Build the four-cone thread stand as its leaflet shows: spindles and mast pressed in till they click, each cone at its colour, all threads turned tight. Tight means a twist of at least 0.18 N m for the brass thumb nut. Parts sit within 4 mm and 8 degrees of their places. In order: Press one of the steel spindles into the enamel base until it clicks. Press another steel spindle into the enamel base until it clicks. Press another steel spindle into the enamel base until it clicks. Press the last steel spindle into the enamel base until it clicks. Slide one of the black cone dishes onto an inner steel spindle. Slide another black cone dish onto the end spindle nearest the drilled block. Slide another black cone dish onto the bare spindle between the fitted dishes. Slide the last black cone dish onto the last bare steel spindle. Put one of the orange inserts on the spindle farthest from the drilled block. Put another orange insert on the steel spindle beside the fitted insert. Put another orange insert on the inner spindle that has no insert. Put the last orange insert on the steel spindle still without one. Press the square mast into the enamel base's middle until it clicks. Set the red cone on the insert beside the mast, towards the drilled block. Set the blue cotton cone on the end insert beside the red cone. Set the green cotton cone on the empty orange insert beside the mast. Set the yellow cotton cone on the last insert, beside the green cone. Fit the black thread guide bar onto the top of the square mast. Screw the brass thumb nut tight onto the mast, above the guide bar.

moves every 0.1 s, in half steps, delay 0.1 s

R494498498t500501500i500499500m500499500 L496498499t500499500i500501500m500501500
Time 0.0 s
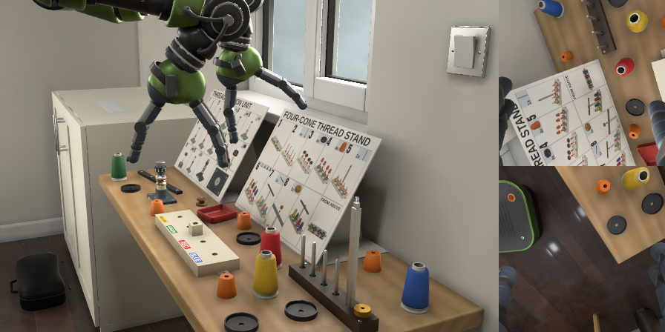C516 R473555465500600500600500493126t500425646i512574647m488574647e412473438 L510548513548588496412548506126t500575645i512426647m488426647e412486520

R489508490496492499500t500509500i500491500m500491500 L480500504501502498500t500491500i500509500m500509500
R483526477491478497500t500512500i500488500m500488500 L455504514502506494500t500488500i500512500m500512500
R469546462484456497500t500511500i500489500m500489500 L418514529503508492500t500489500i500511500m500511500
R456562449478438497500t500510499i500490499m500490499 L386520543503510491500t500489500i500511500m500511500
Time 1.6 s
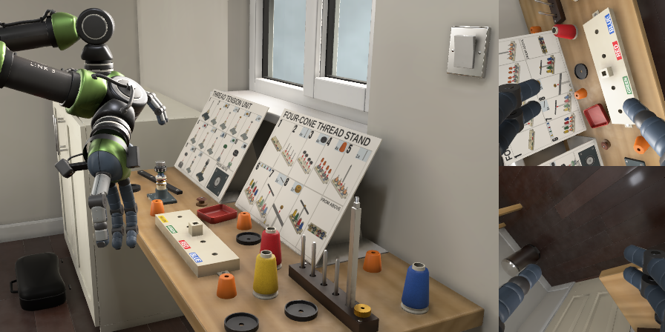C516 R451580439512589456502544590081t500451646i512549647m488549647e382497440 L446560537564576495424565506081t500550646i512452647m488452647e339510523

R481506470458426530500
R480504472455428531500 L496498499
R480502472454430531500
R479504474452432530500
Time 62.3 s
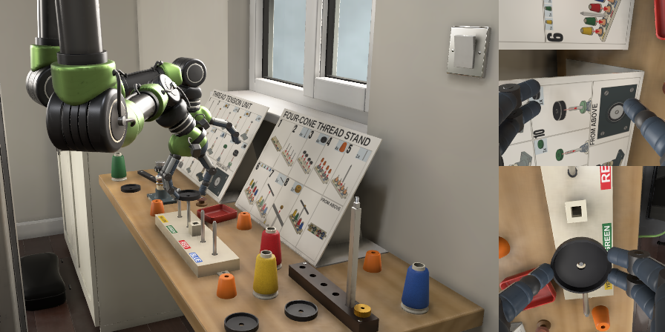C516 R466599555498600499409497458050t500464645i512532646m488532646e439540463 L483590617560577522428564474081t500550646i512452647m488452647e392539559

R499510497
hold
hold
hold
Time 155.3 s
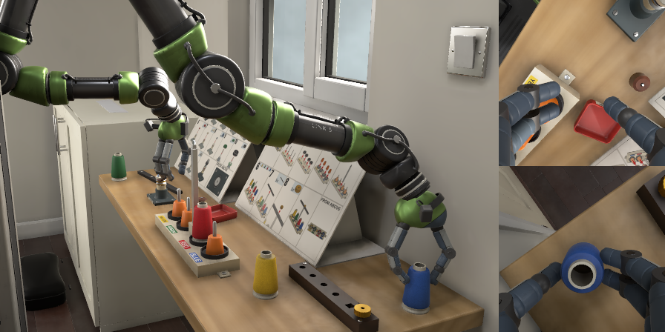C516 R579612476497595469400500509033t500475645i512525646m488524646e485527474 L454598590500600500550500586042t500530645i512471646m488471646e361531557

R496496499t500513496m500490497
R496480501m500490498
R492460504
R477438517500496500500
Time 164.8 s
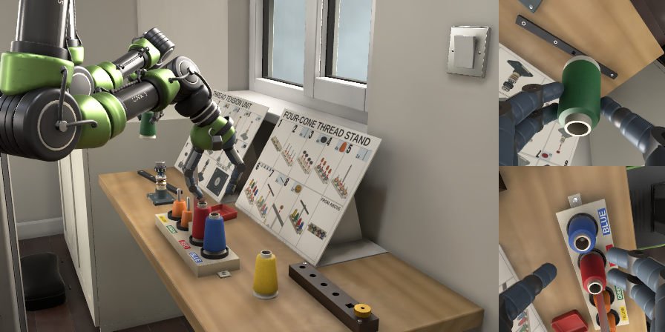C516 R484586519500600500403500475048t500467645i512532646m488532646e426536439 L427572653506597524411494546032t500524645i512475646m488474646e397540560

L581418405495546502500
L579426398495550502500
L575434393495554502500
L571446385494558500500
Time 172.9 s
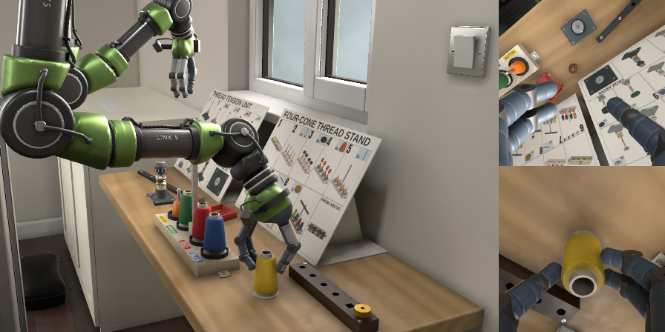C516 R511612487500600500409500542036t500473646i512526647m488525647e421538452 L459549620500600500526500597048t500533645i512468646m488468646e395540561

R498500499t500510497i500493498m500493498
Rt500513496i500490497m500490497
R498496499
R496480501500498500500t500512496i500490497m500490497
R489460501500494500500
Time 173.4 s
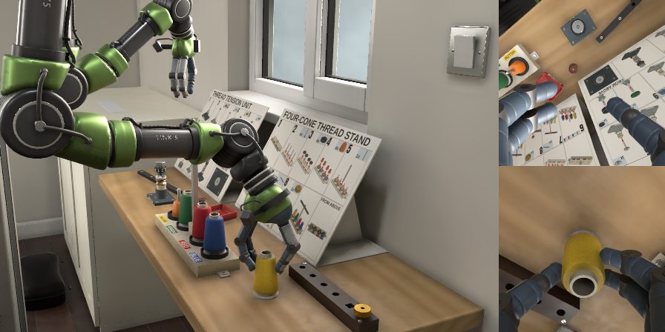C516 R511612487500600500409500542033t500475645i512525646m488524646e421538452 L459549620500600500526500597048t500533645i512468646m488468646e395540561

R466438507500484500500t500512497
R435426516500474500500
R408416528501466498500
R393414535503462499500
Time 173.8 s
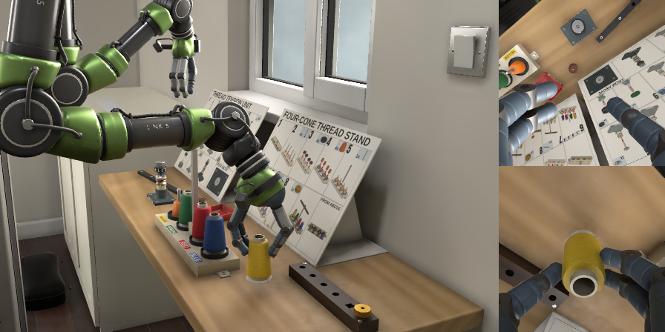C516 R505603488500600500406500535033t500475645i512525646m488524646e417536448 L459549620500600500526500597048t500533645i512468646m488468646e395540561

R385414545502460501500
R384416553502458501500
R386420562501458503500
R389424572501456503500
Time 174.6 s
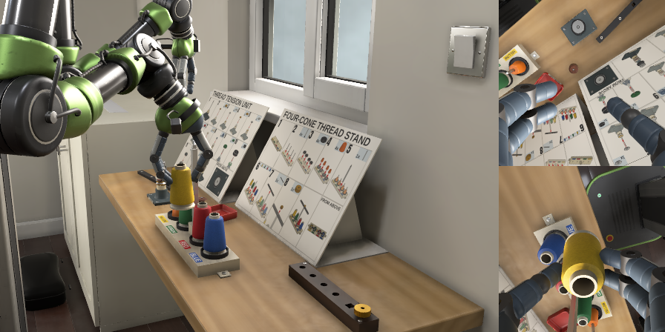C516 R467574510502600501402502482033t500475645i512525646m488524646e430531423 L459549620500600500526500597048t500533645i512468646m488468646e395540561

R429464632499442502500
R445478642499440502500
R466496649499440502500
R485512649499440502500
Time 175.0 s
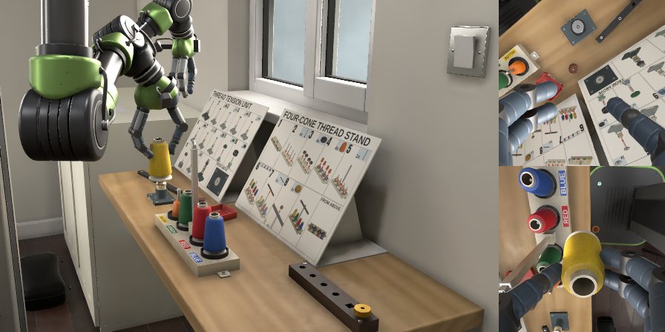C516 R454568533501600501414501449033t500475645i512525646m488524646e438538441 L459549620500600500526500597048t500533645i512468646m488468646e395540561

R507532646500440500500
R524546639500442500500
R535560618502448501500
R538568593502456501500
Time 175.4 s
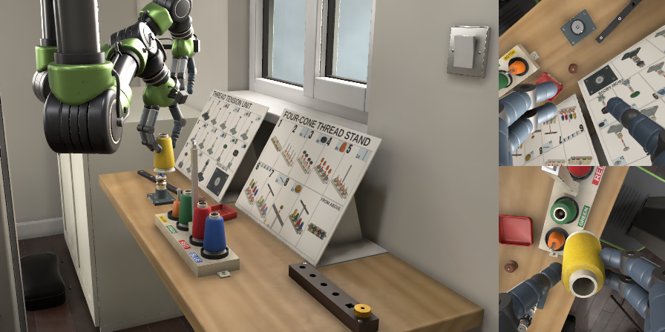C516 R454572559500600499439500421033t500475645i512525646m488524646e438540462 L459549621500600500526500597048t500533645i512468646m488468646e395540561

R527566556502470501500
R514554526502482501500
R504534508
hold
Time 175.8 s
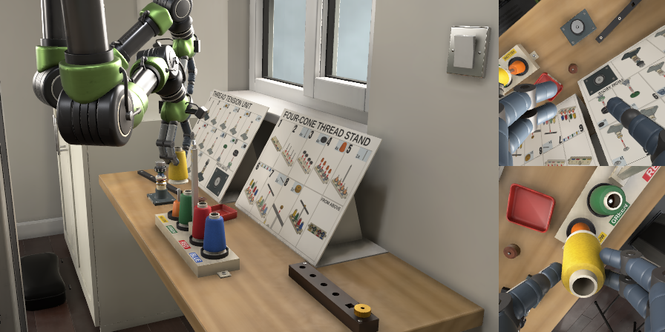C516 R459584571500600499457499410033t500475645i512525646m488524646e440540471 L459549621500600500526500597048t500533645i512468646m488468646e395540561

R501504498503500499500
hold
hold
R499518497
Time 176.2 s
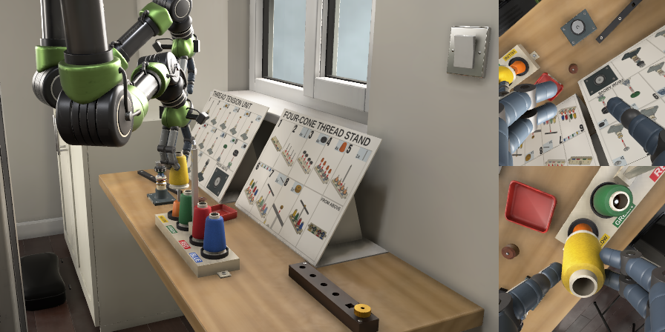C516 R459586572500600500458500409033t500475645i512525646m488524646e440540471 L459549620500600500526500597048t500533645i512468646m488468646e395540561

R497538497
R497558497
R497564497
R497564497
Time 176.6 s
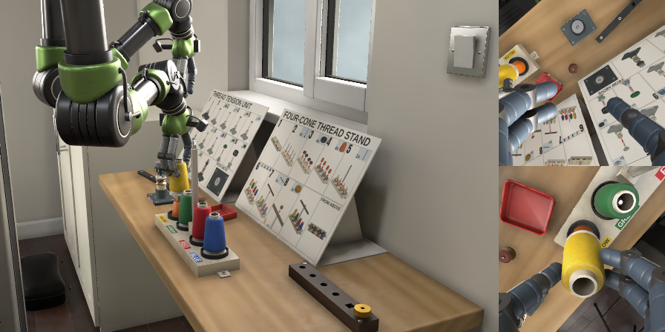C516 R459592572500600500458500409033t500475645i512525646m488524646e439540470 L459549621500600500526500597048t500533645i512468646m488468646e395540561

R499558497
R498544499
R498532499
R499518497
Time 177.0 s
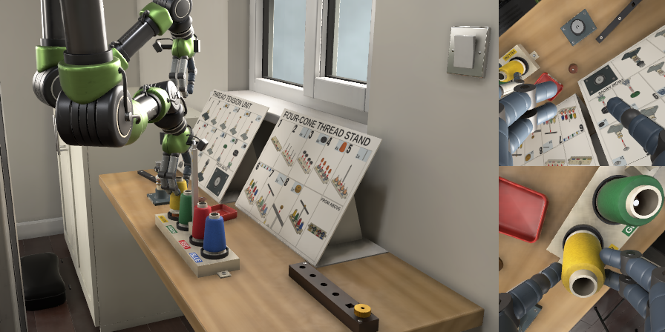C516 R459603572500600500458500409033t500475645i512525646m488524646e440540470 L459549621500600500526500597048t500533645i512468646m488468646e395540561

hold
R499500497
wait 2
Lt500502501i500497501m500497501
Lt500512503i500487503m500487503
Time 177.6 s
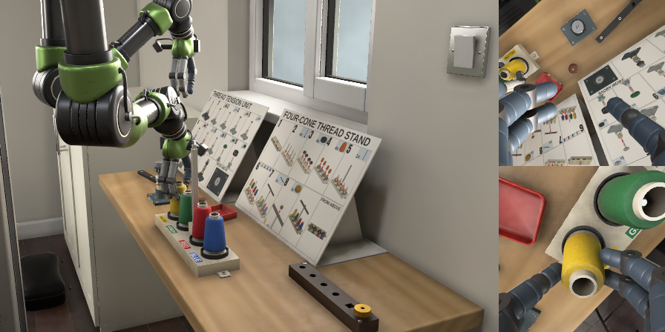C516 R459605572500600500458500409033t500475645i512525646m488524646e440540471 L459549621500600500526500597048t500533645i512468646m488468646e395540561

Lt500525503i500478503m500475503
Lt500533500i500466500m500465500
Lt500530497i500470497m500474498
Li500480497m500482497
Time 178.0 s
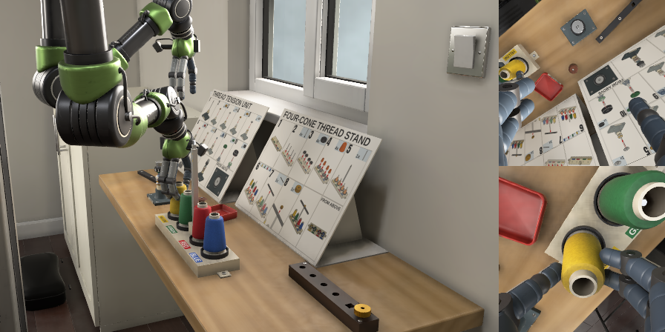C516 R459605572500600500458500409033t500475645i512525646m488524646e440540471 L459549621500600500526500597106t500562648i512440649m488438649e395540561

hold
hold
Lt500501500
Rt500506498i500495499m500495499 L498500499500494500500t500491500i500509500m500508500
Rt500501500i500499500m500499500 L495504502500486500500t500487500i500512500m500511500
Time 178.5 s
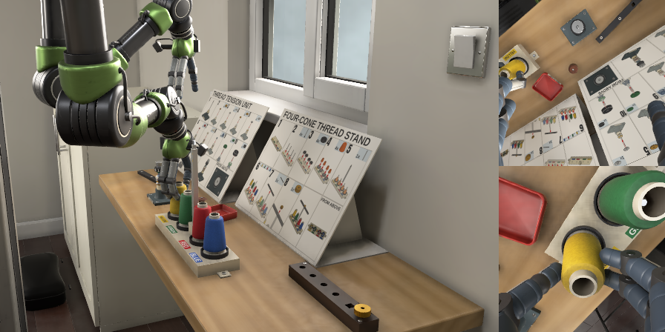C516 R459605572500600500458500409033t500475645i512525646m488524646e440540471 L459549621500600500526500597126t500575645i512426647m488427647e395540561

R499500497500498500500t500499500i500502500m500502500 L492510506500476500500t500488500i500511500m500511500
Rt500498500i500503500m500503500 L487514508500470500500t500489499i500510499m500510499
R499490497t500496500i500504500m500504500 L483522513499464502500t500488500i500511500m500510500
R499472497t500494500i500505500m500506500 L479530518499456502500t500488500i500511500m500511500
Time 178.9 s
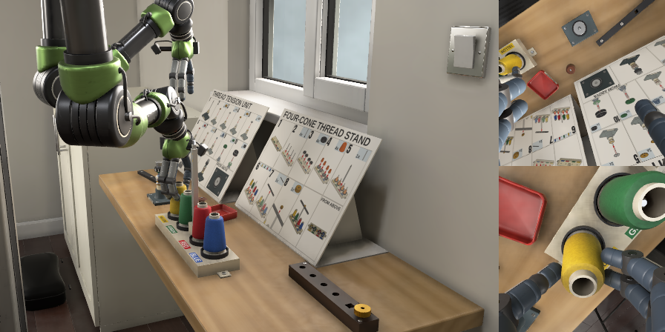C516 R459605572500600500459500409037t500473645i512527646m488526646e440540470 L458551622500600500514500599103t500560646i512440647m488440647e395540562

R499448497 L476538521500450500500t500488499i500512500m500511500
R496426492 L473544524500448500500t500488494i500511497m500511498
R489410477498500499500 L473548524500446500500t500488489i500511492m500511493
R481398451496500501500 L474550527502446501500t500487486i500513486m500512487
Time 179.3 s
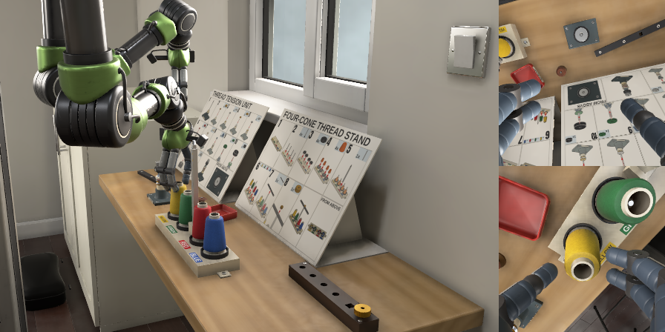C516 R459597571500600500459500409047t500467645i512531646m488531646e439540469 L454558626500600499484501599074t500545644i512454646m488454646e395540561

R474404421 L474552525502446501500t500488489i500512487m500512486
R469422394496500501500 L474552525502446501500t500489494i500511491m500511490
R468452373496500501500 L474554525500446500500t500499499i500504498m500504498
R469478362 L474554525500446500500t500497498i500502498m500502498
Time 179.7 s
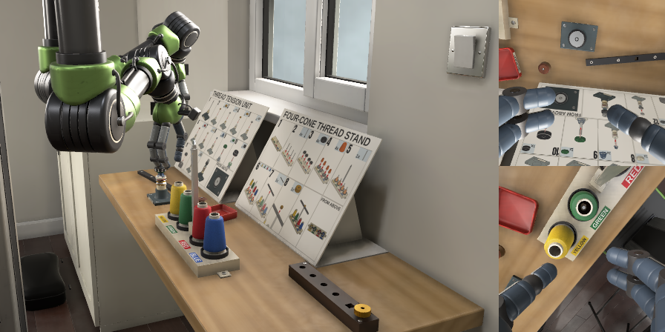C516 R455580559500600499458499409048t500467645i512532646m488532646e438540460 L449567631501600500452501588042t500529630i512470632m488470632e396540562

R473504357 L476556528500448500500t500497500i500504500m500504500
R475524358 L475556529500448500500t500496499i500503499m500503499
R481542360500502500500 L477558530500446500500t500494498i500504499m500505498
R485554366 L477558530500446500500t500499500i500501500m500501500
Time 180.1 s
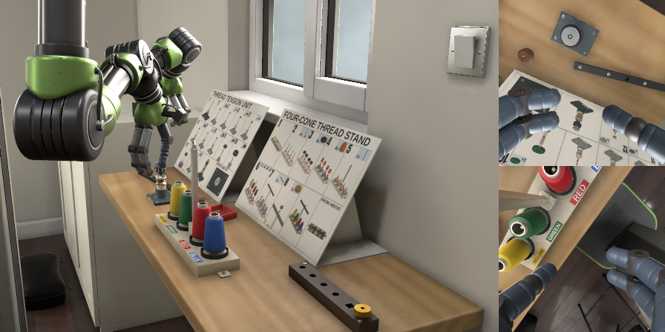C516 R450579535500600498458498409048t500467645i512532646m488532646e436536435 L445578636501600499426501567035t500526629i512474631m488474631e399540564

R491564372503502499500 L477556530500446500500t500496499i500503499m500503499
R495572380504500499500 L477556530500446500500t500502502i500500501m500501501
R497570398 L478556533500446500500t500502501
R500558422 L478556535500448500500
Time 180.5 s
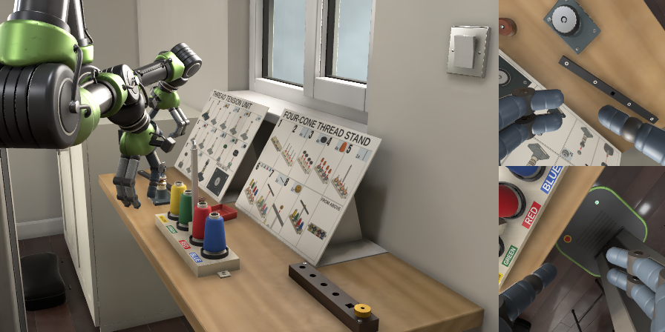C516 R448590512500600499458499409048t500467645i512532646m488532646e436525411 L441588642502600499408502538029t500523629i512477630m488476630e403540569

R500540451 L479556537500448500500
L479556537500446500500
L479554535500446500500
L481552538502446501500
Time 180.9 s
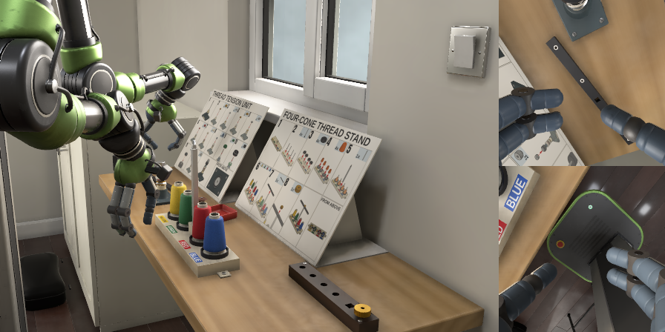C516 R448598501500600500458500409048t500467645i512532646m488532646e434519402 L437599648502600500400502506032t500525629i512476631m488476631e407539576

L481550538502446501500
L481546536500448500500
L482542534500450500500
L484538533500450500500
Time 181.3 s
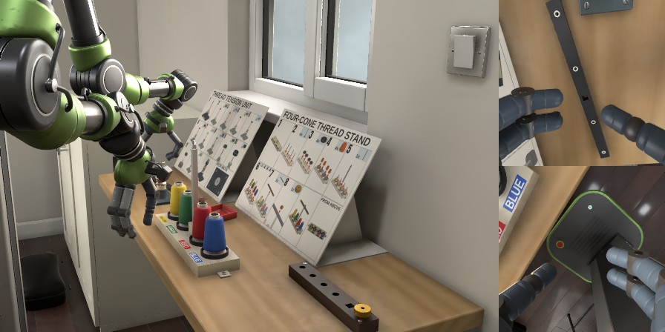C516 R448599501500600500458500409048t500467645i512532646m488532646e434519402 L434608655501600501404502472032t500525629i512476631m488476631e411537585

L486532527501456498500
L491528520501466498500
L494524513500476500500
L496522505500484500500
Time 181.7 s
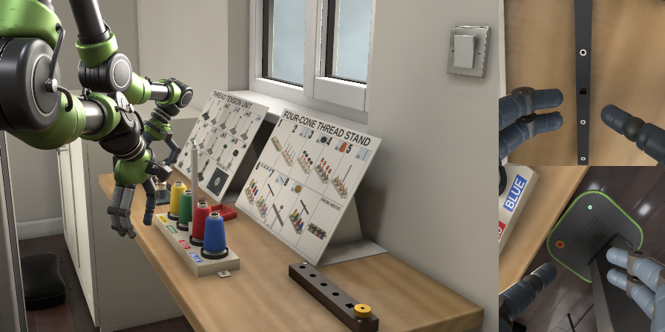C516 R448599501500600500458500409048t500467645i512532646m488532646e434519402 L432615661502600501415502447032t500525629i512476631m488476631e413535594

L497516501
hold
L498502499
hold
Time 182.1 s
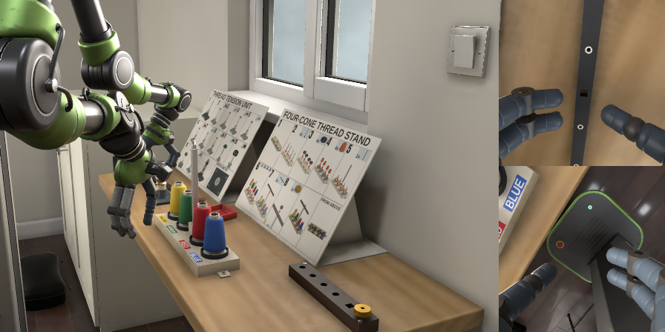C516 R448599501500600500458500409048t500467645i512532646m488532646e434519402 L432618661502600501419502441032t500525629i512476631m488476631e413534596

hold
L498516499
L496534499
L496544499502498501500
L499542497t500496500i500505500m500504500
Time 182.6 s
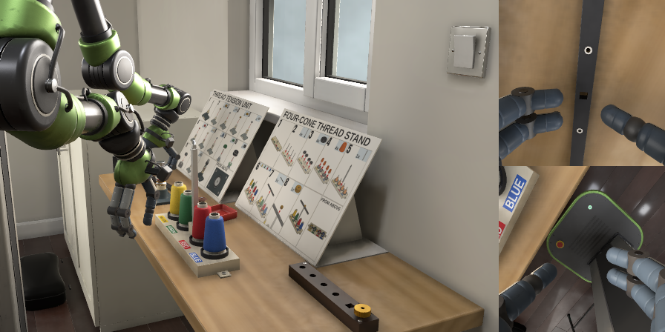C516 R448599501500600500458500409048t500467645i512532646m488532646e434519402 L431621661502600501419502441032t500525629i512476631m488476631e414533597

L499532497t500495500m500505500
L499522497t500495500i500505500m500505500
L498512499t500495500i500505500m500505500
Lt500495500i500505500m500505500
